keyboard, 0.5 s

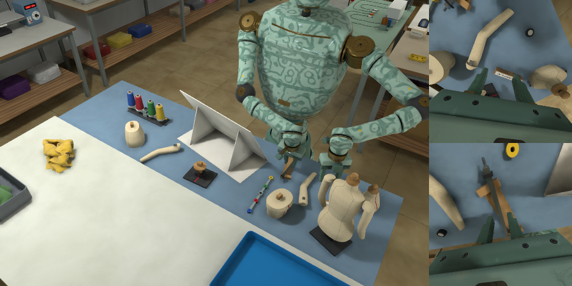R 345 1088 1104, 12 98 17, -83 0 56, 29. L 459 1003 928, 0 100 0, 100 0 2, 53. Base. Camera 1135, 0 66 75, 100 0 0

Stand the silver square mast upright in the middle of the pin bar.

R> f19 s1
